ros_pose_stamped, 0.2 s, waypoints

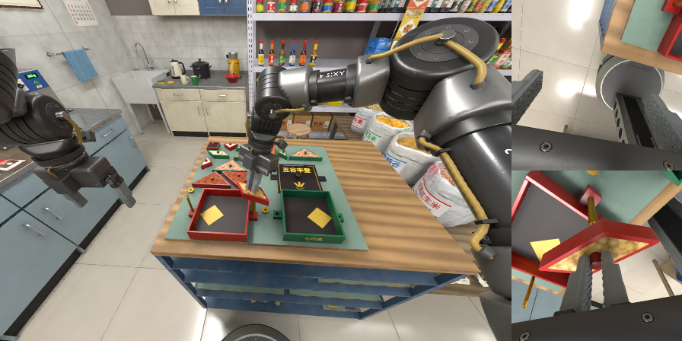R 496 13 189, -21 18 -96, -66 -75 0, 12. L 394 365 243, 0 0 -100, 0 -100 0, 110. Base. Camera 135 1 572, 75 0 -66, 0 -100 0
right_pose: {position: {x: 0.4960, y: 0.0127, z: 0.1888}, orientation: {x: -0.926, y: 0.352, z: 0.130, w: 0.047}}
right_gripper: {position: 0.0121}
left_pose: {position: {x: 0.3937, y: 0.3653, z: 0.2431}, orientation: {x: -1.000, y: 0.000, z: 0.001, w: 0.000}}
left_gripper: {position: 0.1100}
base: {forward: 0.0000, left: 0.0000, turn_left: 0.000}

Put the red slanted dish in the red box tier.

right_pose: {position: {x: 0.4664, y: 0.0612, z: 0.1766}, orientation: {x: -0.952, y: 0.273, z: 0.135, w: 0.040}}
right_gripper: {position: 0.0000}
left_pose: {position: {x: 0.3934, y: 0.3651, z: 0.2434}, orientation: {x: -1.000, y: 0.000, z: 0.000, w: 0.000}}
